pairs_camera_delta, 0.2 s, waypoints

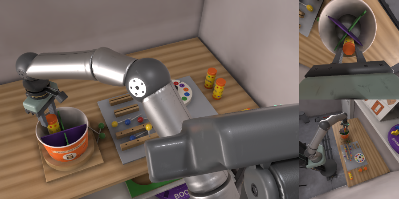R -331 60 980, -3 67 74, -37 68 -63, 38. Camera 944, 3 -67 -74

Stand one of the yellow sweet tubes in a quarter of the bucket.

position x=-1 y=+23 z=+26 rotation rx=+0.1 ry=+0.0 rz=+0.0 grip=-5
